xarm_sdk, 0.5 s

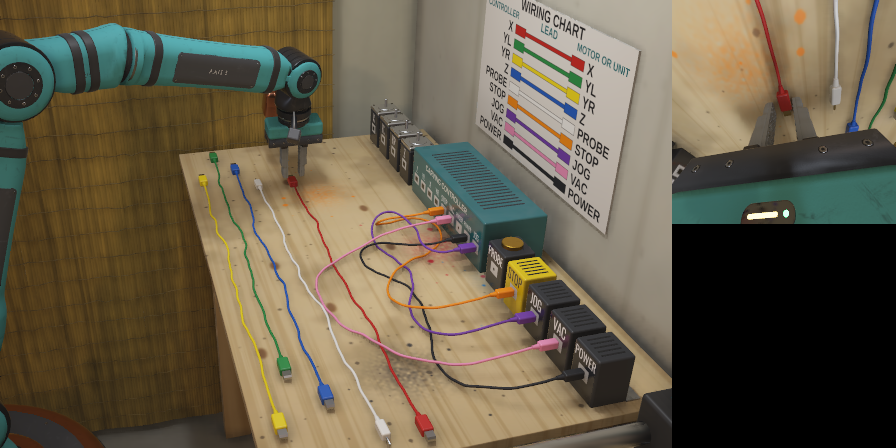R 689 397 876, -2 15 -99, -99 -11 0, 24. Camera 518 -1138 1587, 15 87 -48, 99 -17 0
arm.set_servo_cartesian([688.9, 397.3, 876.5, -180.0, 8.5, -83.5])
arm.set_gripper_position(183)

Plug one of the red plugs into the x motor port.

arm.set_servo_cartesian([688.2, 401.1, 856.0, -180.0, 8.4, -83.4])
arm.set_gripper_position(0)
